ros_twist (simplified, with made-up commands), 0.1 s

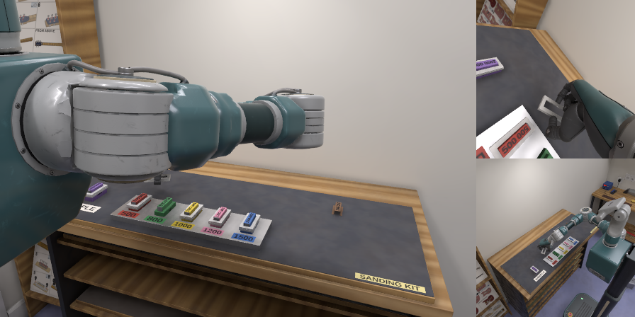R 502 69 66, 1 0 -100, 92 38 1, 17, tips 17 23 107, 18 65 108, 6 45 65, -10 42 57, -22 41 52. Base. Camera -244 -396 456, 89 29 -36, 32 -95 1

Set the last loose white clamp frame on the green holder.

twist: {linear: {x: -0.078, y: -0.060, z: -0.006}, angular: {x: 0.00, y: 0.03, z: 1.13}}
gripper: {position: 0.002}
thumb: {thumb_x: 0.000, thumb_y: 0.000, thumb_z: 0.000}
index: {index_x: 0.000, index_y: 0.000, index_z: 0.000}
middle: {middle_x: 0.000, middle_y: 0.000, middle_z: 0.000}
ring: {ring_x: 0.000, ring_y: 0.000, ring_z: 0.000}
little: {little_x: 0.000, little_y: 0.000, little_z: 0.000}
cmd_vel: {linear: {x: 0.000, y: 0.000}, angular: {z: 0.00}}
